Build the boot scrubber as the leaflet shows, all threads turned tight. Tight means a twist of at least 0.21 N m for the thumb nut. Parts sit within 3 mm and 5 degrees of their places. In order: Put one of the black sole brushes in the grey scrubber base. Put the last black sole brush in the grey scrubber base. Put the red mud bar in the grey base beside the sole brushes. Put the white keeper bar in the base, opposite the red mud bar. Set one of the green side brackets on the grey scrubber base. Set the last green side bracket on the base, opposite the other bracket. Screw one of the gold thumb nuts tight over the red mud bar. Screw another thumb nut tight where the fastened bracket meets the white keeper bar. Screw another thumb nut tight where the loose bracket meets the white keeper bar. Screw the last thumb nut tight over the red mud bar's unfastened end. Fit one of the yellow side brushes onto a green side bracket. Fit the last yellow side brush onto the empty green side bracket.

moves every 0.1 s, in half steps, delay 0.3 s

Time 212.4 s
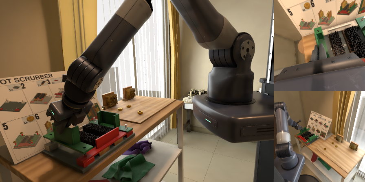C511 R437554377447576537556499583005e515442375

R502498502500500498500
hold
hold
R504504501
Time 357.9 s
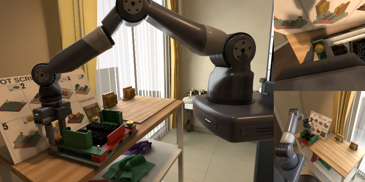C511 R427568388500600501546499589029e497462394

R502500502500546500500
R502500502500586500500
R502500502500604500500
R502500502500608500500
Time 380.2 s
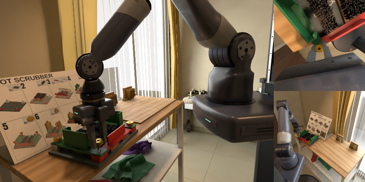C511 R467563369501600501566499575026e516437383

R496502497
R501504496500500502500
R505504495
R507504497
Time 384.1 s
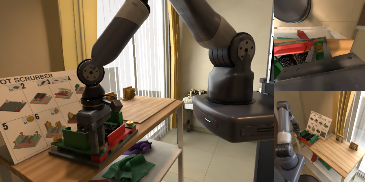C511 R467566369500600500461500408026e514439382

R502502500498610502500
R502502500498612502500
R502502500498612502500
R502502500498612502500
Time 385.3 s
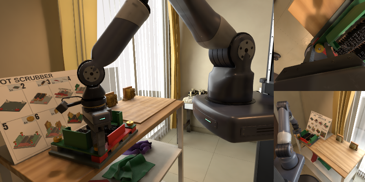C511 R467567369500600501448499585036e514440382

hold
hold
R502498500500454500500
R502498500500406500500
R502498500500388500500
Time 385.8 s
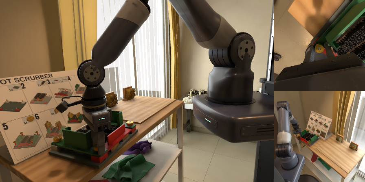C511 R467567369500600501448499585036e514440382

R502498502500388500500
R502498502500388500500
R502500502500390500500
R500500500502390500500
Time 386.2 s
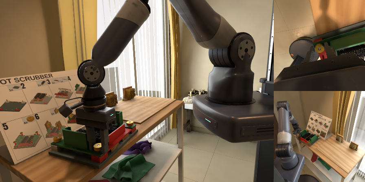C511 R467567369500600500403500526036e514440382

R500498500502390500500
R502498500500390500500
R502498502500388500500
R502498502500386500500
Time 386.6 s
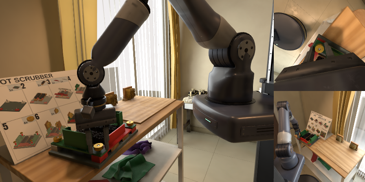C511 R467567368500600500411500455036e514440382

R502498500500390500500
R502500500500388500500
R502500502500388500500
R502498502500388500500
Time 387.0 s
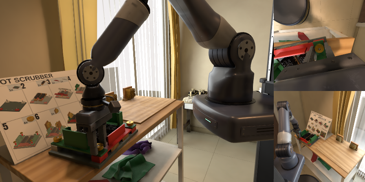C511 R467567369500600500474500404036e514440382

R502498502500390500500
R502498500500390500500
R502498502500388500500
R502498502500388502500
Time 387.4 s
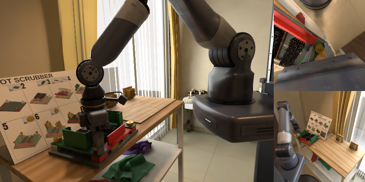C511 R467567369501600500554499416036e514440383

R502500502500386502500
R502500500502388500500
R502498500502390500500
R502498500500390500500
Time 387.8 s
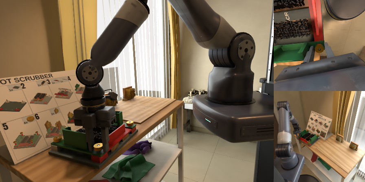C511 R467567369501600500600499495036e514440383

R502498502500390500500
R502498502500388502500
R502498500500396502500
R502498500500434500500
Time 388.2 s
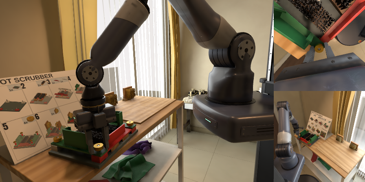C511 R467567369501600501578498563036e514440382

hold
hold
R502500502500500500464
hold
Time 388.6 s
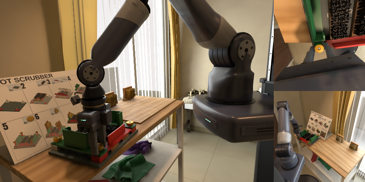C511 R467567369501600501528499596036e514440382

hold
hold
R502498502500508500500
R502498502500546500500
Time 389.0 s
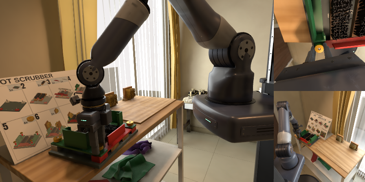C511 R467567369501600501528499596027e514440382

R502498502500588500500
R502498502500608500500
R502498502500612500500
R502498502498614500500
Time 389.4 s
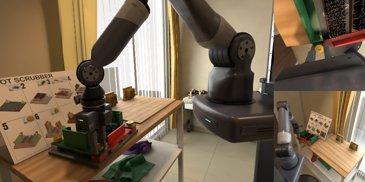C511 R467567368501600501550499587027e514440382

R502498502498612500500
R502498502500612500500
R502498502500612500500
R504498503500612500500
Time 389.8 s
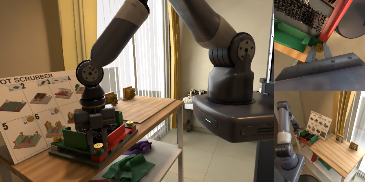C511 R467567368501600500598499522027e514440382

R504498503500614500500
R504498503498612500500
R504498503498612500500
R504498503500612500500
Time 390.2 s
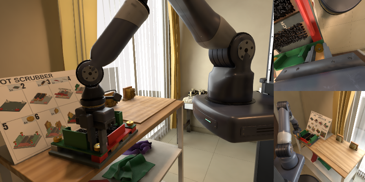C511 R467567368501600500575499434027e514440382

R504498503498612500500
R504498501498610500500
R504498501498610500500
R504498501498612500500
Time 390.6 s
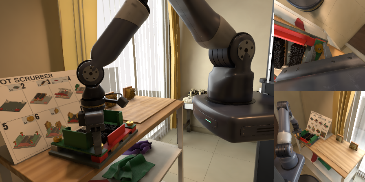C511 R467567369500600500501500400027e514440383

R504498501498610500500
R504498501498610500500
R504498501498612500500
R502498500498610500500
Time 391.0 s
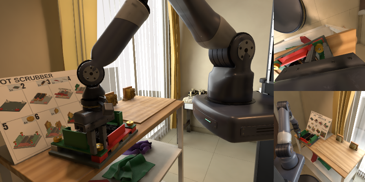C511 R467567369500600500434500425027e514440382

R502498500498610500500
R502498500500612502500
R502498500500612500500
R502498500498612500500
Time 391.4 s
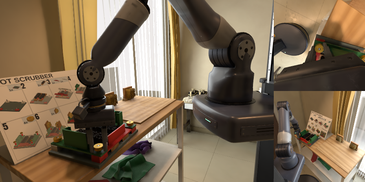C511 R467567369500600500400500508027e514440382

R502498500500602502510
R502498500500566500509
R502498500498528500500
hold
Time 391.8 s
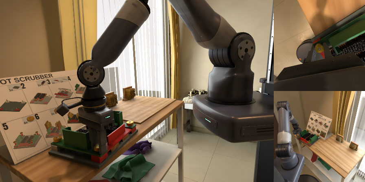C511 R467567369500600501431499572027e514440382

hold
R500498502500500500500
hold
R502500502
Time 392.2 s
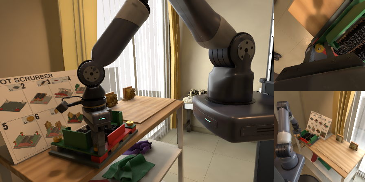C511 R467567369500600500448500585036e514440382

hold
hold
R502498500
hold
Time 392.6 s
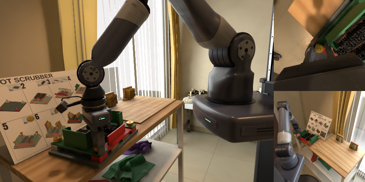C511 R467567369500600501448500585036e514440382

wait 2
R502498502500454500500
R502498502500408500500
R500498500500390502500
R500498500500388502500
R502500500502388500500
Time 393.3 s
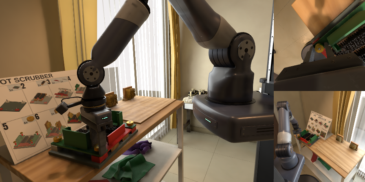C511 R467567369500600501429500571036e514440382

R502500502502388500500
R502498500500388500500
R502498502500388500500
R502498502500388500500
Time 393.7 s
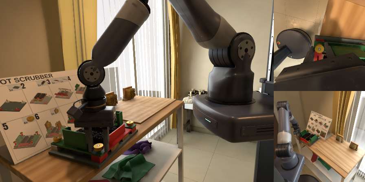C511 R467567369500600501400500495036e514440382

R502498500500388500500
R502498500500388500500
R502498502500390500500
R502500502500386500500
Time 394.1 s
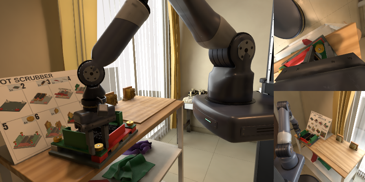C511 R467567369500600500446500416036e514440383

R502500502500388500500
R502498500500390500500
R502498500500390502500
R502498502502388502500
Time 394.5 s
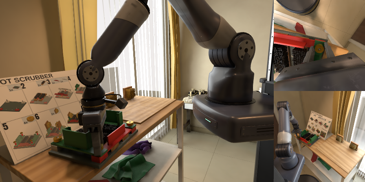C511 R467567369501600499526499404036e514440383

R502498502502388500500
R502498500500390500500
R502500500500388500500
R502500502500388500500
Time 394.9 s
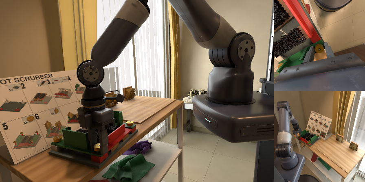C511 R467567369501600500589499455036e514440382

R502498502500388500500
R500498502500390502500
R500498500500390502500
R502498500502388500500
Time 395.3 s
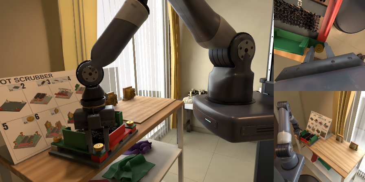C511 R467567369501600500593499536036e514440382

R502498502502396500500
R502498502500434500500
hold
hold
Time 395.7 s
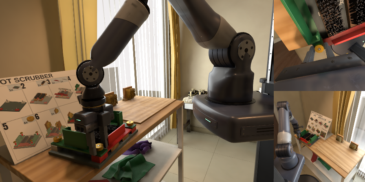C511 R467567369501600501547499588036e514440382

R502500500500500500464
hold
hold
hold
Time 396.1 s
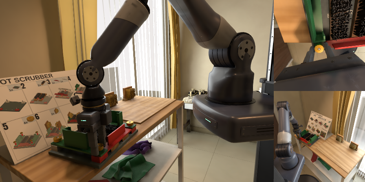C511 R467567369501600501528499596036e514440382

R502498502500508500500
R502498502500546500500
R502498502500588500500
R502498502500610500500
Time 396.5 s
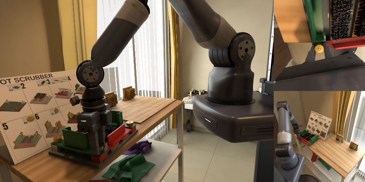C511 R467567369501600501529499596028e514440382

R502498502500612500500
R502498502500610500500
R502498502500612502500
R502498502500612502500
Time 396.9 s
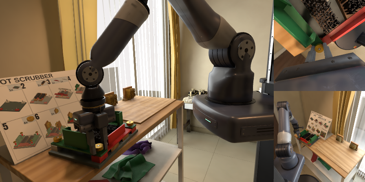C511 R467567368501600501586498551028e514440382

R502498502498610500500
R504498503498614500500
R504498503500610500500
R504498503500610500500
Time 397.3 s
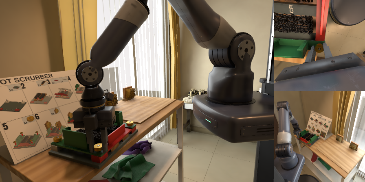C511 R467567368501600500595499470028e514440382

R504498503500610500500
R504498503498610500500
R504498503498612500500
R504498503500614500500
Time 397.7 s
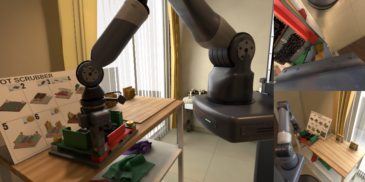C511 R467567368501600500542500409028e514440382

R504498501498612500500
R504498501498612500500
R504498501498612500500
R504498501498612500500
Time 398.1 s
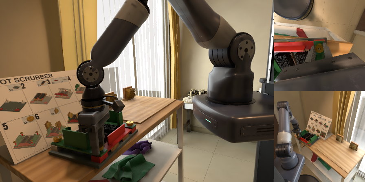C511 R467567369500600500461500408028e514440382

R502498500498610500500
R502498500498610502500
R502498500498612502500
R502498500498612502500
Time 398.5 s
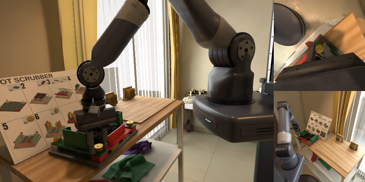C511 R467567369500600500409500458028e514440382

R502498500500610502500
R502498500500610500500
R502498500500604500510
R502498500500568500508
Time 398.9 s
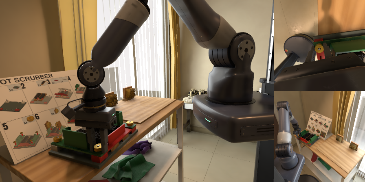C511 R467567369500600501412500548028e514440382

R502498500500528500500
hold
hold
hold
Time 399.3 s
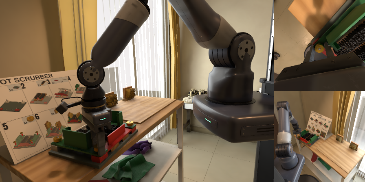C511 R467567369500600501448499585036e514440382

hold
R502498502500454502500
R502498502500406502500
R500498502500390500500
R500500500500388500500
R502500500500390500500
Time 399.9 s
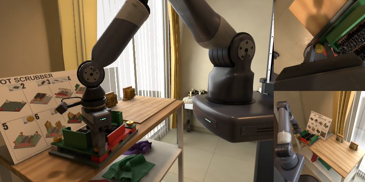C511 R467567369500600501437499577036e514440382

R502498500500390500500
R502498502500388500500
R502498502500388500500
R502498502502388500500
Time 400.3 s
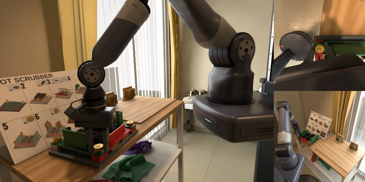C511 R467567368500600500400500506036e514440382

R500498500500386502500
R502500500500388500500
R502500502500388500500
R502498502500388500500
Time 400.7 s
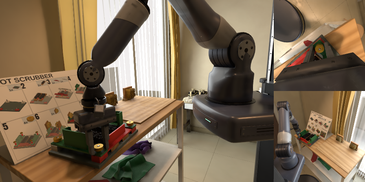C511 R467567369500600500437500422036e514440382

R502498502500388500500
R502498500502388502500
R502500500502388502500
R502498502500390500500
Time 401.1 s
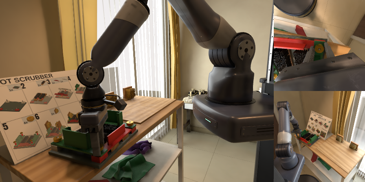C511 R467567369501600499516499401036e514440383

R502498502500388500500
R502498502500388500500
R502498500502388500500
R502500500502388500500
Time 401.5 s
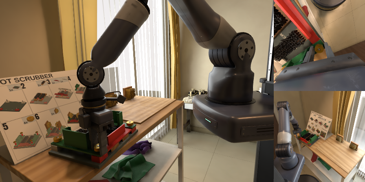C511 R467567369501600500578499437036e514440382

R502500500500386500500
R502498502500390500500
R502498502500390500500
R502498500500390500500
